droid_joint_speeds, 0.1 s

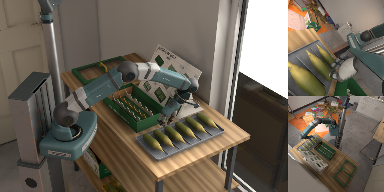R joints -34 55 64 103 163, 475 274 964, -19 8 -98, -68 -73 7, 16, tips 15 31 125, 24 62 126, 7 63 126. Torso joints 655. Base. Camera 772 -1388 2199, -20 82 -54, 97 24 0

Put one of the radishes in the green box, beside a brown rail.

[0.05, -0.63, 1.10, -0.79, -0.09, 0.75, 0.001, -0.059, 0.000, 0.000, 0.071, 0.000, -0.003, 0.059, 0.002, 0.001, 0.000, 0.000, 0.00]
